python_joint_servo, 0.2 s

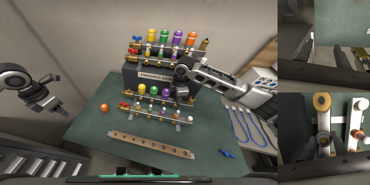R joints 57 41 -66 104 61 -106 148, 424 -215 916, -1 -19 -98, -100 5 0, 40. L joints 94 86 -106 126 83 -80 15, 318 352 953, 0 0 -100, -42 -91 0, 51. Torso joints 462. Base. Head 0 50. Camera 116 0 1331, 64 0 -77, 0 -100 0
right.servo_j([0.991, 0.718, -1.144, 1.821, 1.060, -1.855, 2.582])
right.gripper.move(0.040)
left.servo_j([1.646, 1.509, -1.856, 2.193, 1.452, -1.398, 0.257])
left.gripper.move(0.051)
torso.move(0.462)
base.move(0.000, 0.000, 0.000)
head.move(0.000, 0.874)

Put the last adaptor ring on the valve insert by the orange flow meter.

right.servo_j([0.990, 0.719, -1.145, 1.819, 1.057, -1.851, 2.580])
right.gripper.move(0.053)
left.servo_j([1.647, 1.511, -1.856, 2.194, 1.453, -1.398, 0.257])
head.move(-0.001, 0.871)
